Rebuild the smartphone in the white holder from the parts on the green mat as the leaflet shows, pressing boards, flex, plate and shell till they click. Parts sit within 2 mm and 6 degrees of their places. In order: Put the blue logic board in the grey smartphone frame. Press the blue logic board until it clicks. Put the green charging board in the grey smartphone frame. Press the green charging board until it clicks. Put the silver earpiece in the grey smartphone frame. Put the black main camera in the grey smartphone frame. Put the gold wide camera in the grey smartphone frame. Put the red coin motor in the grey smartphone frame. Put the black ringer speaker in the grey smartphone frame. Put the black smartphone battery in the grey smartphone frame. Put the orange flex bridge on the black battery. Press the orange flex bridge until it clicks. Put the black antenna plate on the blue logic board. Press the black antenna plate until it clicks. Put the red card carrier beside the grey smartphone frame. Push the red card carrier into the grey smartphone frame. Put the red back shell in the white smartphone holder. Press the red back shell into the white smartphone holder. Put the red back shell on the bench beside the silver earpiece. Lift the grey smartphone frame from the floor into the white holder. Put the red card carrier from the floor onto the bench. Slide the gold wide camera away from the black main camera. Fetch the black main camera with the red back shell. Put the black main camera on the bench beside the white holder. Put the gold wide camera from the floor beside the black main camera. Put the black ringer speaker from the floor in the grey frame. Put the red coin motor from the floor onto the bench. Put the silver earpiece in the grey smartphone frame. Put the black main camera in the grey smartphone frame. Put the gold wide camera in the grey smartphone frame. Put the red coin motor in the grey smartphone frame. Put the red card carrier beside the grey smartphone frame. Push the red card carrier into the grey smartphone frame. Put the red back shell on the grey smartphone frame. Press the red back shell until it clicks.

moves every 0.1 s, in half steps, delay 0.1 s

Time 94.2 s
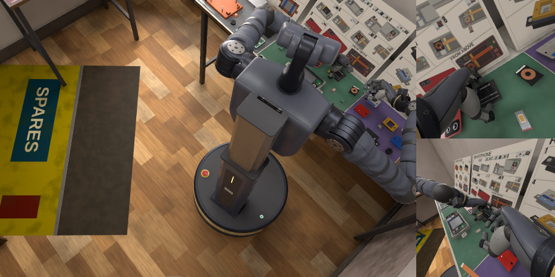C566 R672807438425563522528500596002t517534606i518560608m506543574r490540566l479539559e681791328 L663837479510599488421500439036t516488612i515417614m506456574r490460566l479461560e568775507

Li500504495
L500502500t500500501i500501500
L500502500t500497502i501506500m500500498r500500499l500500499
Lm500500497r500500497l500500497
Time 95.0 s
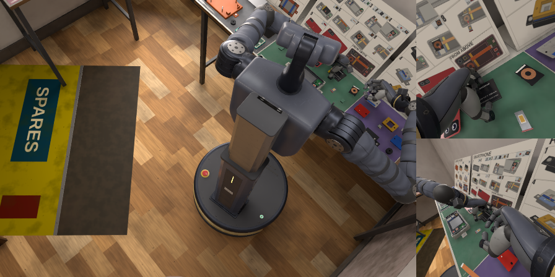C566 R672807438425563522528500596002t517534606i518560608m506543574r490540566l479539559e681791328 L663837479510599488421500439032t516486609i516421609m506456570r490460562l478460556e568775507

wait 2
L498490499
L498478499e500482506
L499456502502498501500e505470507
L493442499t500494500m500500499r500499499l501499499e499464510
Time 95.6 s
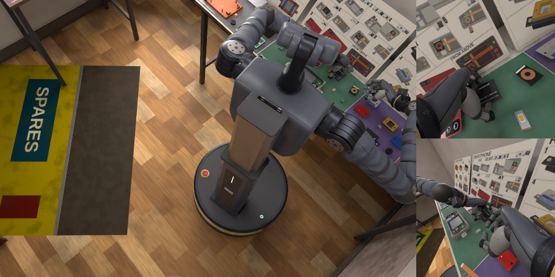C566 R672807438425563522528500596002t517534606i518560608m506543574r490540566l479539559e681791328 L663835479510599488421500438032t516486609i516421608m506456569r490459561l478460555e568774507

L470438492503498503500
L441442485505500507500t500493499i501507498m500499498r500499498l500499498
L420462482505498507500
L409482479505498507500t500491498i501509498m500500497r500499497e457482521
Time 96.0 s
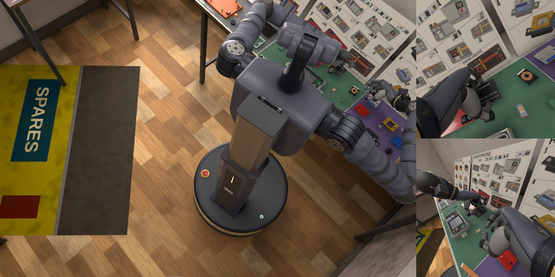C566 R672807438425563522528500596002t517534606i518560608m506543574r490540566l479539559e681791328 L657823478507599490422500438032t516486610i516421608m506456568r490458560l479459554e565766510

L405494478505498510500e460486518
L406500476505498510500t500490498i501510498m500500498r500499498l500499498e464492514
L411510477505498507500e463500512
L418516481505498507500m500499498r500500498
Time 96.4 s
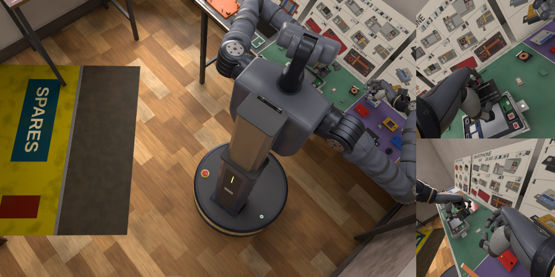C566 R672807438425563522528500596002t517534606i518560608m506543574r490540566l479539559e681791328 L637821473502600494423498436032t516486609i516421609m506456565r490457558l478459553e556764514

L445528486
L476534494502500504500
L494524498
hold
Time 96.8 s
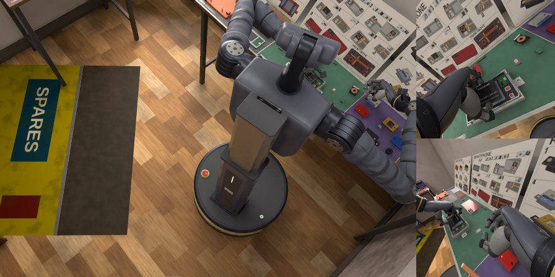C566 R672807438425563522528500596002t517534606i518560608m506543574r490540566l479539559e681791328 L625826470500600497424497435033t516486609i516421609m506455563r490457556l478458551e551767515

hold
hold
L500502500497500503500
L500506500496500505500
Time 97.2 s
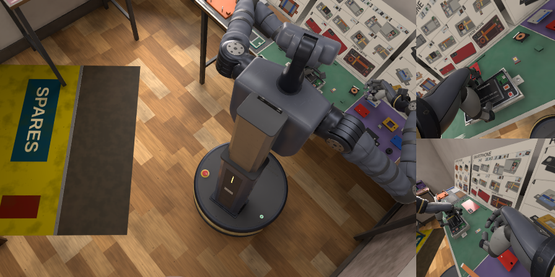C566 R672807438425563522528500596002t517534606i518560608m506543574r490540566l479539559e681791328 L625827470499600497424497436033t516486609i516421609m506455563r490457556l478458551e551767515

L501508498
L500508500
L500506500
hold
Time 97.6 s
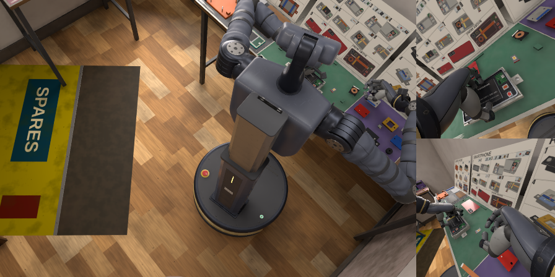C566 R672807438425563522528500596002t517534606i518560608m506543574r490540566l479539559e681791328 L625829470497600495424494436033t516486609i516421609m506455563r490457556l478458551e551768515

L503500500
L504500498
hold
hold
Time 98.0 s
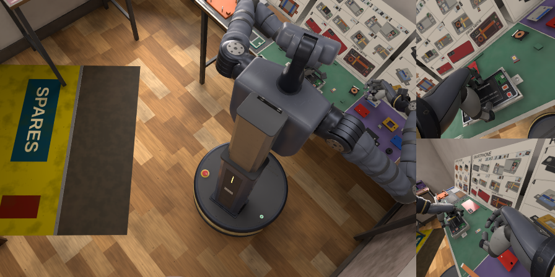C566 R672807438425563522528500596002t517534606i518560608m506543574r490540566l479539559e681791328 L625829470497600495424494436033t516486609i516421609m506455563r490457556l478458551e552768515

hold
L501496498t500495499i501505499
L501492498t500501500i500501500
L503494500500502500500t499502503i499498503
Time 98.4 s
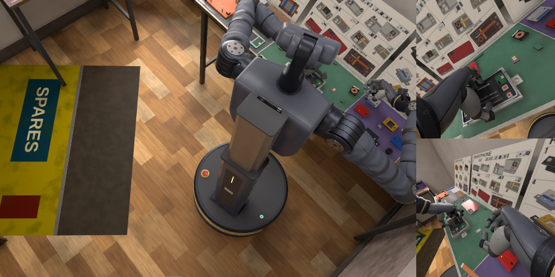C566 R672807439425563522528500596002t517534606i518560608m506543574r490540566l479539559e681791328 L625829470497600495424494435033t516486609i516421609m506455563r490457556l478458551e552768515

Lt499502504i499497504
L499500502t500501503i500497505m500501502r500501502l500500501
Lt500501501m500501506r500501504l501502503
Li500499501l501503504
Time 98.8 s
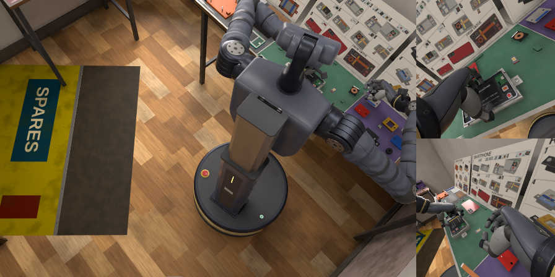C566 R672807438425563522528500596002t517534606i518560608m506543574r490540566l479539559e681791328 L626828470497600495423495436036t515488613i515418614m506456564r490458557l478458552e552768515

Lm500500506l501502505
R495496496 L504494493500498500500t501492493i501507493m500500507r500501507l500501506
R485488490499498502500 L510484477498496499500t502488494i502511494
R473486479500496500500 L521480452498492496500i502510496e554502481
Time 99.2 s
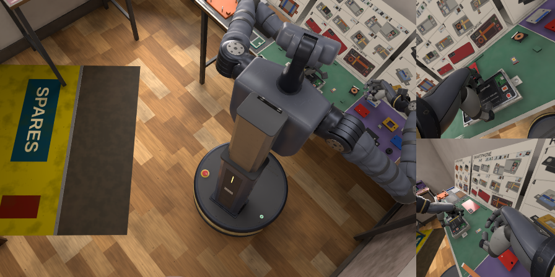C566 R671806438425563522528500596002t517534606i518560608m506543574r490540566l479539559e681791328 L626827469497600495424495435029t516483610i516423610m506456573r490459563l478461558e553768515

R462492467500496500500 L532488427498488496500t501492498i501509499e584512465
R462504464500496500500 L541496414498486496500t501492499e597526450
R471514475500496500500 L542502409500484494500i501505500e598530440
R483512485 L542504409500484494500t500495500i500505500e592528435
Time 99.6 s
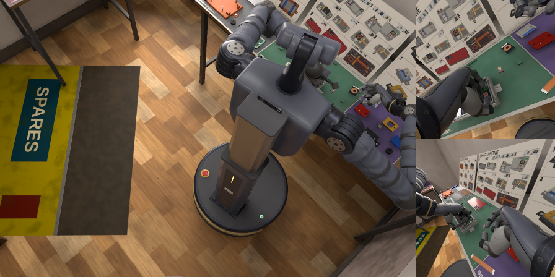C566 R664806431425563520525500597002t517534606i518560608m506543574r490540566l479539559e679786322 L633825453501600493430496429012t517472606i517433608m506456575r490460566l478461560e568771508

R491506495 L541504411498484493500t499504499i500503499m500500499l501500499e585532425
L541510411498486493500t500503500i500502500m500501500l501500500e566560417
L539520414500486494500t500499500e547584411
L530532430500486494500e529578419
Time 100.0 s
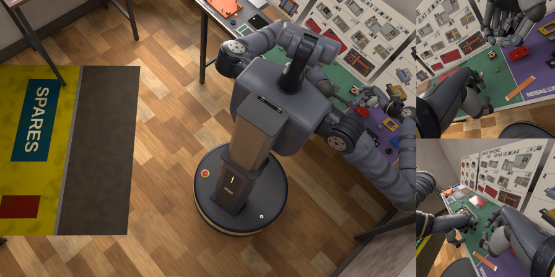C566 R662807430425563519524500597002t517534606i518560608m506543574r490540566l479539559e678786320 L643827434506600493438498421011t517473606i518437608m506457574r490460566l479461560e586779492

L519542458500490494500t500499499i500502499m500499500e506564444
L509538481500494497500t501497498i501505498m500499498r500500498l500499498e492546469
Lt500499500i500500499m500499500r500501500l500499500
L498504499t500499501i500498501
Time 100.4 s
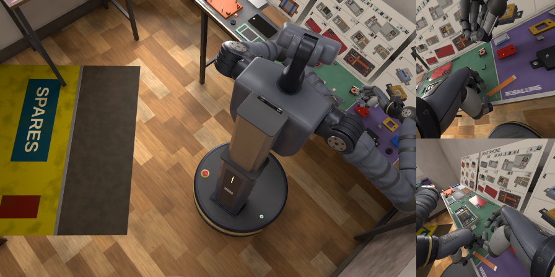C566 R662807430425563519524500597002t517534606i518560608m506543574r490540566l479539559e678786320 L646834426509599493444499417006t518469605i518440607m506456573r490460565l479461559e589793479

Lm500500501r500500501l500500501
hold
R500500500
hold
L499508502498500499500
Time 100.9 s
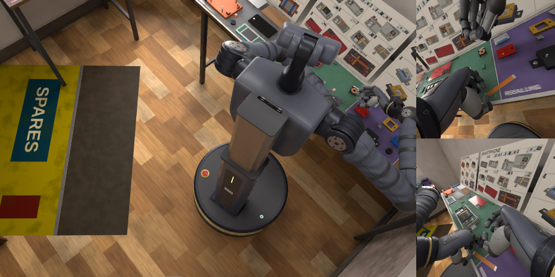C566 R662807430425563519525500597002t517534606i518560608m506543574r490540566l479539559e678786320 L646834426509599493444500417007t517469606i518437608m506456574r490460566l479461560e589794478

L499524502500500497500e483530495
L499528502e480536490
hold
hold
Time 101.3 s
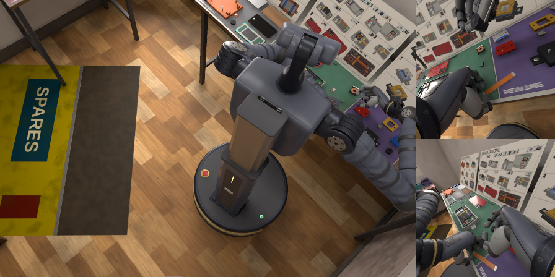C566 R662807430425563519524500597002t517534606i518560608m506543574r490540566l479539559e678786320 L646838426510599493444500417007t517469606i518437608m506456574r490460566l479461560e586798477

hold
L500500500t500496500i500504500
L500502500t500495500i500505500e497508497
Li500505500e494514495
Li500503500
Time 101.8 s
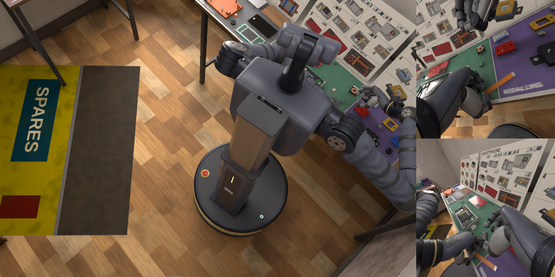C566 R663807430425563519525500597002t517534606i518560608m506543574r490540566l479539559e678786320 L646838426511599493444500417003t517466606i518440608m506456574r490460566l479461560e585799477

Lt500503500i500501500
Lt500501499i500502499m500500499r500500498l500500499
Lm500500497r500500497l500500497
Li500503499
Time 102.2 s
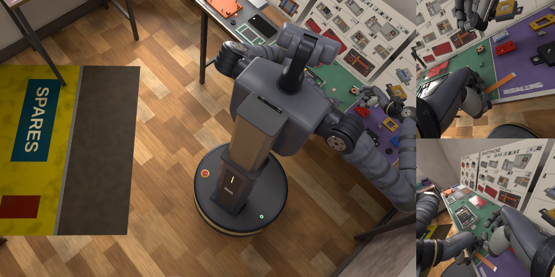C566 R663807430425563519524500597002t517534606i518560608m506543574r490540566l479539559e678786320 L646838426511599493444500417002t517466606i518442608m506456574r490460566l479461560e585800477

Lt500499499m500500497r500500497l500500498
Lm500500497r500499498l500500498
Lt500498500
Lr500499499
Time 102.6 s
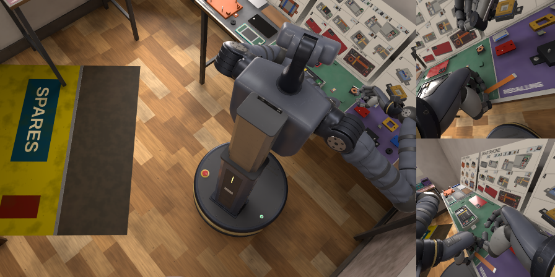C566 R662807430425563519524500597002t517534606i518560608m506543574r490540566l479539559e678786320 L646839426511599493444500417001t517465605i518443607m507456570r490460562l478460556e585800477

hold
hold
L499484502500502500500
L498466506500504500500
L487448526500506500500i500502499
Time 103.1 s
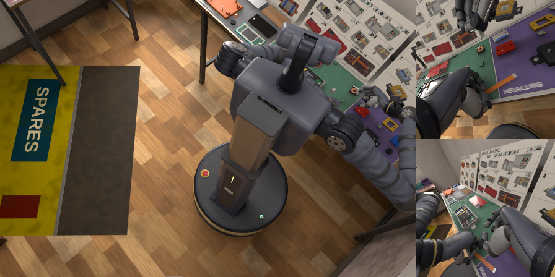C566 R663807430425563519525500597002t517534606i518560608m506543574r490540566l479539559e678786320 L646837426510599493443500418000t517465606i519443607m507456569r490459561l478460555e585800477

L476442551501510498500
L464456575501512498500
L456478589503514500500t500498499e429470589
L452492597503514500500
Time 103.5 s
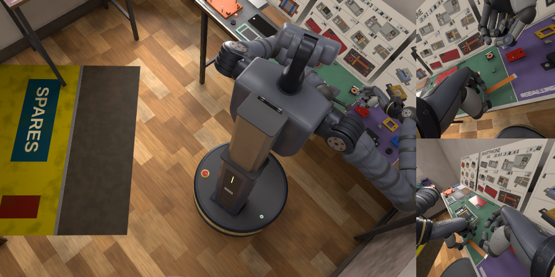C566 R663807430425563519525500597002t517534606i518560608m506543574r490540566l479539559e678786320 L641827436511599493438501422000t517465606i519444607m507456569r490459561l478460555e580796487

L451496598503514500500i500502500
L451500598500514500500
L451500598500514500500e381464566
L451502598501514498500i500502499e379458553
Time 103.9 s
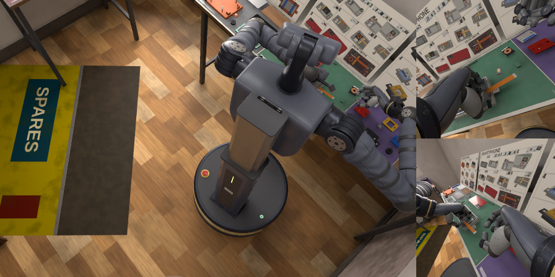C566 R663807430425563519525500597002t517534606i518560608m506543574r490540566l479539559e678786320 L631826457510599493430502429000t517464606i519444608m507456569r490459561l478460555e558790505

L455506594503512500500e381462539
L464514575501510498500e402472520
L473520551500508500500e428486509
L487514526500504500500e463496502
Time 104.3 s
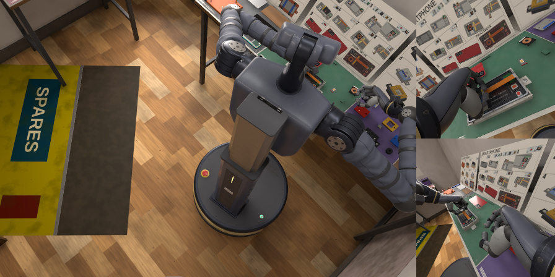C566 R662807430425563519525500597002t517534606i518560608m506543574r490540566l479539559e678786320 L622827476510599494424504436000t517464606i519445608m507456569r490459561l478460555e534782513

L498504509
Lm500500501
hold
L498502499r500500501l501500501
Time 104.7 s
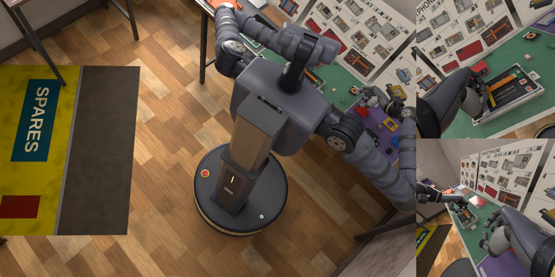C566 R663807430425563519525500597002t517534606i518560608m506543574r490540566l479539559e678786320 L620829479510599493422504437000t517464606i519445608m507456569r490459561l478460555e529781514

L498506499503502497500
L498508499504502495500
L498506499504502495500m500500501
Li500501500
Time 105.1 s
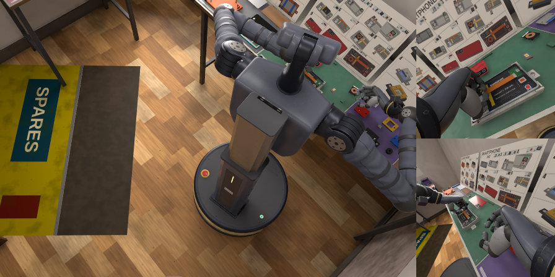C566 R662807430425563519524500597002t517534606i518560608m506543574r490540566l479539559e678786320 L620830479512599495422506438000t517464606i519445608m507456569r490459562l479461556e528782513

L500500500
hold
Lm500500501r500501501l500500501
Lt500500501
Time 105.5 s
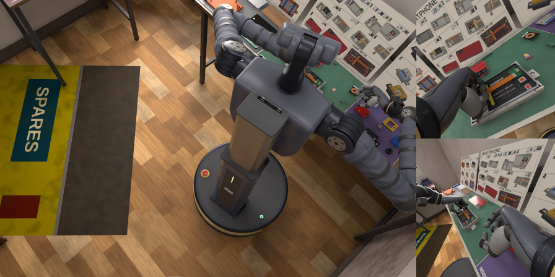C566 R662807430425563519524500597002t517534606i518560608m506543574r490540566l479539559e678786320 L620830479513599496422507438000t517464606i519445608m507456570r490459562l479460556e528783513

R497500503t500495500i499504500 Lm500500501
R485504511498494490500t499487500i498513500 Lm500500501r499500501l500500501
R469508523499488477500t498479504i497520504
R449514540496482465500t497483510i497523515 Lm500500501
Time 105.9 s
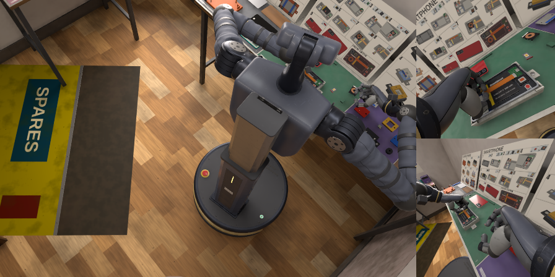C566 R661808432427567516522500598015t517526607i517569608m506543574r490540566l479539559e679786321 L620830479513599496422507438000t517464606i519445608m507457571r490460563l479461558e528783513

R432518552496478456500t499483516i499515516 Lr500500501
R427520558495474451500t500489513
R424522559495474448500t502493507i501503503 Lm500500501
R423522560495474445500t501498502i500503501
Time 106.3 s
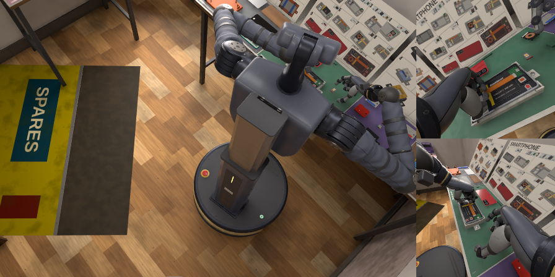C566 R647813442451587503504499600046t515505623i515588625m506543574r490540566l479539559e684793338 L620830479513599496422507438000t517464606i519445608m507457572r490460564l479461558e528783513

R423522560494474447500t501498500
R427524558495476451500t500498500
R437528554497480458500t499499500
R455530543500486473500 Ll500500501
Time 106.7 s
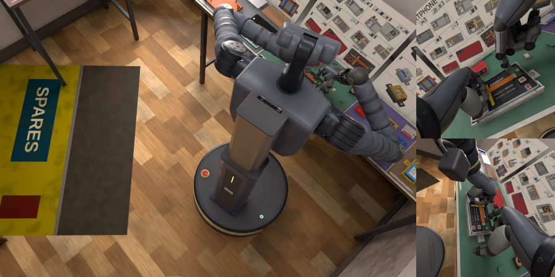C566 R633819455487599493486505599049t516503624i515591626m506543574r490540566l479539559e684802369 L620830479513599496422507438000t517464606i519445608m507457573r490460564l479461558e528783513

R474530530499494489500t499500500
R490528515500498497500
R499522504
R500518500
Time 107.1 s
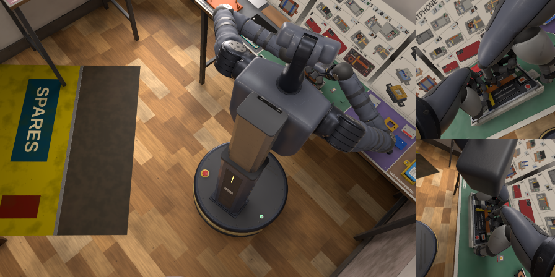C566 R628825460496600492482507598049t515503624i515591626m506543574r490540566l479539559e680806381 L620830479513599496422507438000t517464607i519445608m507457573r490460565l478461559e528783513

R501522498 Lt500499500i500498500m499500502r500500501l501500501
R501522498 Li500498499
L502498501r500500501
hold
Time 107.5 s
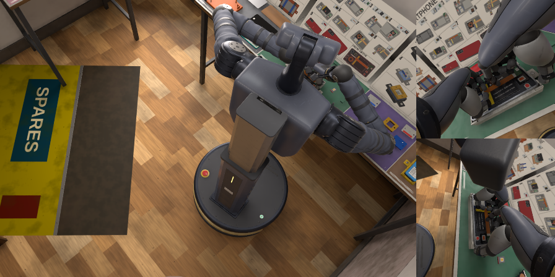C566 R628825461496600495481504598049t515503624i515589625m506543574r490540566l479539559e679806380 L620831479513599496422507438000t517463606i518443609m506457574r490460566l479461560e528783513

R502502501500500500500 L502502501i500500498
Ri501503500
hold
Ri500501500
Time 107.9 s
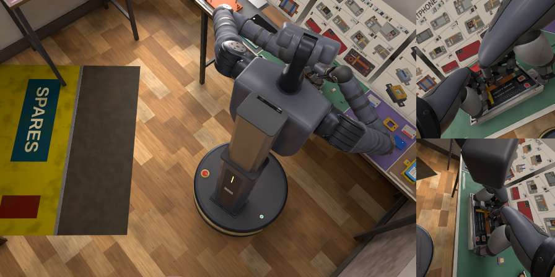C566 R628826461495600497481503598049t515503624i515591626m506543574r490540566l479539559e679807379 L620831479513599495422507438000t517462606i518443608m506457574r490460566l479461560e528783513

hold
Lt501504501i500498499
Lt500510503i499493499
Lt501511503i499492499
Lt501511503i499492499
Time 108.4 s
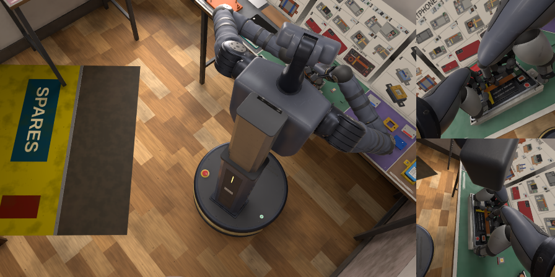C566 R628825461496600496481503598049t515503624i515591626m506543574r490540566l479539559e679806379 L620831479513599496422507438003t518465606i518439607m506457574r490460566l479461560e528783513

Lt500508501i499498500
Li500501501
L498504499i500502501
Lt500502499
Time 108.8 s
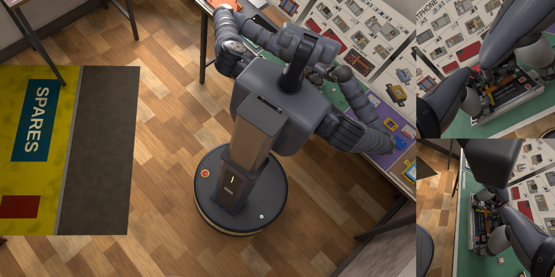C566 R628825461496600496481503598049t515503624i515591626m506543574r490540566l479539559e679806379 L620830479513599496422507438012t518473607i518435608m506457574r490460566l479461560e528783513

Ri500500499 Lt500501499
Ri500499500 Lt500500499i500501500
R501496498494500500500t501505496i500492490 L496490507493500496500t500499500
R501486496493500499500t501511487i501487482 L491470519484500491500t500499500
R514480496494496500500t500512483i501489484 L486456541473502482500t500498500
R531476495496488502500t500509486 L478452561463502475500t500498501
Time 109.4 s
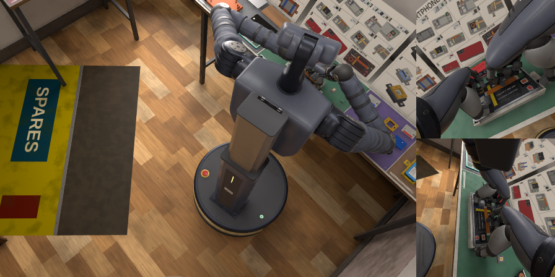C566 R628825461496600493481506598038t516509620i516581616m506543574r490540566l479539559e680806381 L619828481515598490422506438011t518473606i518436608m506457574r490460566l479461560e523781514

R559486493499478504500t500503493i500497498 L475452574456504472500t500498501
R586498493502468507500t500503498i500497500 L475454579453504469500
R592506493502466507500i500499500 L479460572459502471500
R581506496502470507500t500501500i500499500 L483466562465502477500
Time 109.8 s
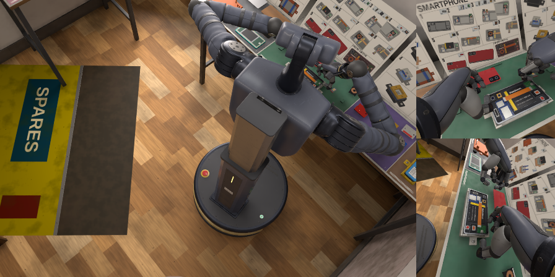C566 R640822459494599491466507594027t516518606i516575607m506543574r490540566l479539559e685800374 L615818494532586461421502439009t518470607i518436608m506457574r490460566l479461560e500770511

R571508496500474506500t500502500i500498500 L484472558469502478500
R578510494500470506500t500499500i500499500 L485474553470502479500
R590512494500464506500t501500500 L486478546473502482500
R599518494499462507500 L490484529482502487500
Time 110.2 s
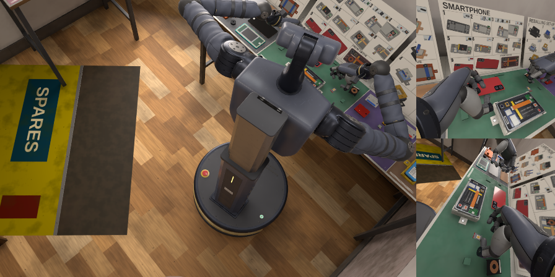C566 R656823458492599490446504584024t516519606i516574608m506543574r490540566l479539559e689795369 L612810506545568442420501439009t518470607i518436608m506457574r490460566l479461560e493766508

R596528494498462506500t500501500 L498492511
R573536495499468504500
R545542497499474504500
R520532499499484502500
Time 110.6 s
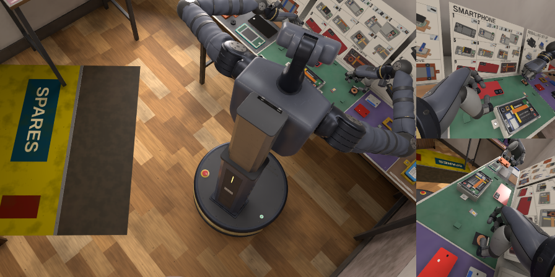C566 R676829457489599487426501567024t517520606i516574608m506543574r490540566l479539559e690793372 L611808510548561437420501440009t518470607i518436608m506457574r490460566l479461560e491768507

R506514500 L498500499
hold
hold
R501516498
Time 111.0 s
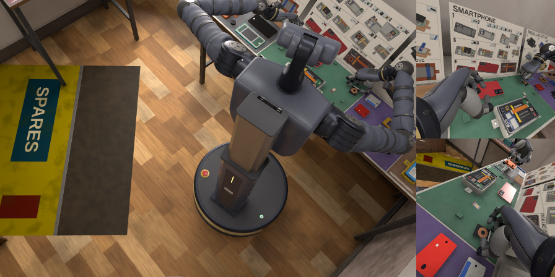C566 R678833457490598486421501562024t516520606i516574608m506543574r490540566l479539559e689794375 L611808510548561437420500440009t518470607i518436608m506457574r490460566l479461560e491768507

R501530498502500501500
R498524499
R500508500
hold
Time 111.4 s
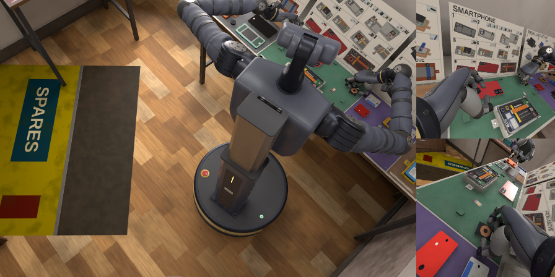C566 R678837456489598486421500562024t516520606i516574608m506543574r490540566l479539559e688795374 L611808510548561437420500440009t518470607i518436608m506457574r490460566l479461560e491768507

hold
Rt500503500i500496500
Rt501504500i501495500
Ri501495500
Rt500504500i500495500
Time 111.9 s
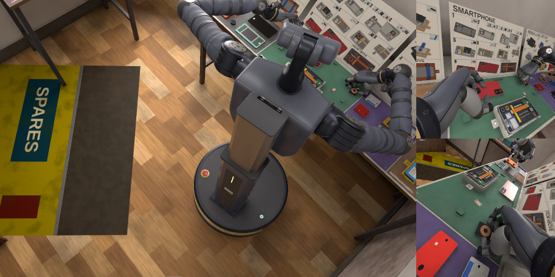C566 R678837456489598486421500562020t517522606i517571608m506543574r490540566l479539559e688795375 L611808510548561437420500440009t518470607i518436608m506457574r490460566l479461560e491768507

Ri500497500
Rt499498500i500499500
Rt500500499i501498499m500500498r500500498l500500499
Rm500500497r500500497l500500497
Rt500502499i500496499m500500497r500500497
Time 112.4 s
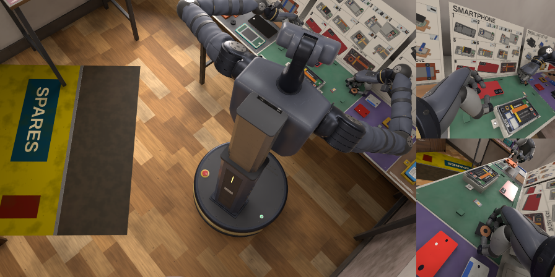C566 R678837457489598486421500562017t517523606i517568608m506543574r490540566l479539559e688795375 L611808510548561437420500440009t518470607i518436608m506457574r490460566l479461560e491768507

Rm500500497r500500497l501500497
Rt500502500m500500497l501501498
Rr500501498
Rm500501498l500501499
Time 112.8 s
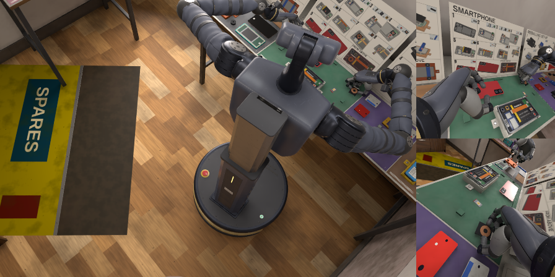C566 R678837457489598486421500562017t517524606i517568608m506543569r490540562l479539555e688795375 L611808510548561437420500440009t518470607i518436608m506457574r490460566l479461560e491768507

R500500500r500501499
R498486499
R493470502500502500500
R472454510500504500500
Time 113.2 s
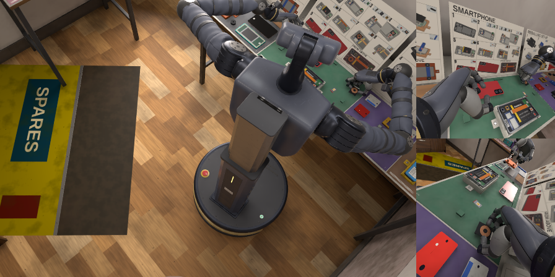C566 R678835456489598486421500562017t517524607i517568608m506544567r490541561l479540554e689795374 L611808510548561436420500440009t518470607i518436608m506457574r490460566l479461560e491768507

R447448517500506500500
R424460526500508500500
R409478534500508500500
R402492536500508500500
